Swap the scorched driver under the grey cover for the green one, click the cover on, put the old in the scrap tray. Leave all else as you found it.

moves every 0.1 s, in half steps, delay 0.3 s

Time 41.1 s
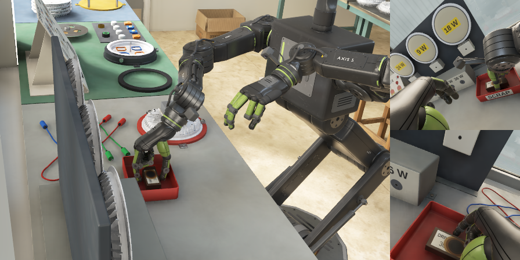C529 R484686523508595469403500475028t514517624i515577625m507544568r490541560l478540554e511640622 L537646529472595484576532557066t515494624i524413626m506412625r490460566l479460559e636601511

Rr500500502l500500502
Rr500500502
R500494503t500498500i500502500r500500502l501500501
R500484503
R500468503r500499501
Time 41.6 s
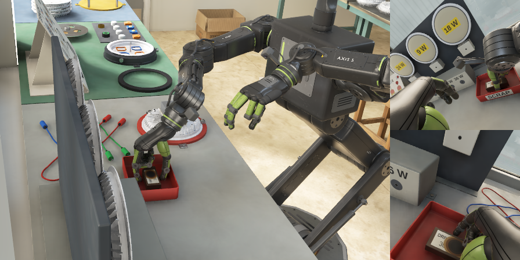C529 R484686523508595469403500475029t514517624i515577625m507543574r490541564l478540559e511640622 L537646529472595484576532557066t515494624i524413626m506412625r490460566l479460559e636601511

R501444506499502502500r500499501l500499501
R502426514498502506500
R508418537500502514500
R508420562500504524500e460454553
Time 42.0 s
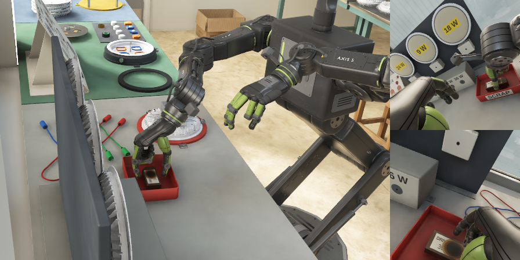C529 R484681523508595469403500475031t514515624i515579625m507543574r490541565l479540559e511638622 L537646529472595484576532557066t515494624i524413626m506412625r490460566l479460559e636601511

R511434571499504529500
R510448569500504527500
R509466553502504521500
R505478535502502514500
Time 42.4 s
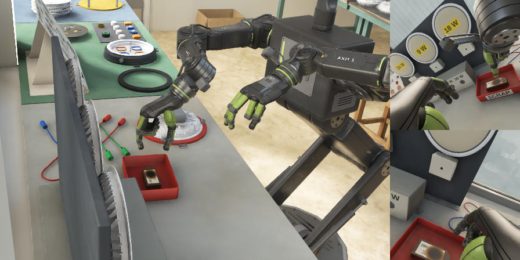C529 R485665532494595468403487478031t514515624i515579625m507543574r490540566l478539560e506630628 L537646529472595484576532557066t515494624i524413626m506412625r490460566l479460559e636601511

R503490520
R500494507500502503500
hold
R502498501500500500500
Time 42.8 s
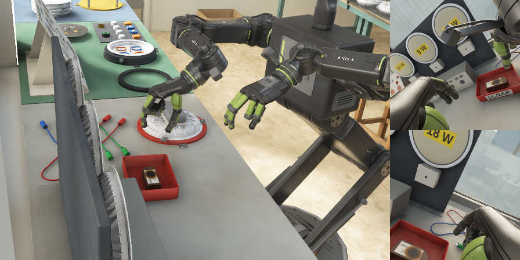C529 R486658542481593469406474479031t514515624i515579625m507543574r490540566l478539560e500625637 L537646529472595484576532557066t515494624i524413626m506412625r490460566l479460559e636601511

hold
hold
hold
hold
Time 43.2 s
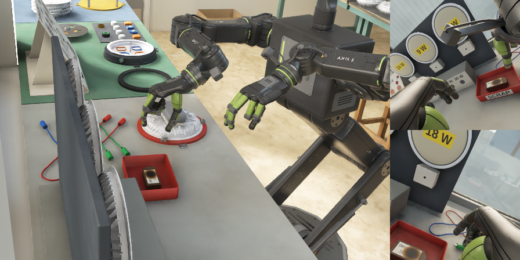C529 R486658542480593469406473480031t514515624i515579625m507543574r490540566l478539560e500625637 L537646529472595484576532557066t515494624i524413626m506412625r490460566l479460559e636601511

hold
hold
hold
hold
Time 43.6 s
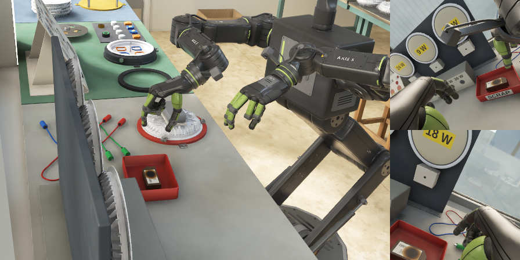C529 R486658542480593469406473480031t514515624i515579625m507543574r490540566l478539560e500625637 L537646529472595484576532557066t515494624i524413626m506412625r490460566l479460559e636601511

hold
hold
hold
hold
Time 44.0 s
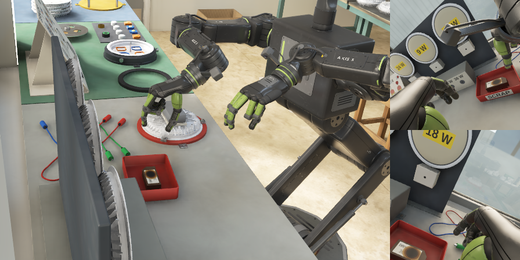C529 R486658542480593469406473480031t514515624i515579625m507543574r490540566l478539560e500625637 L537646529472595484576532557066t515494624i524413626m506412625r490460566l479460559e636601511

done
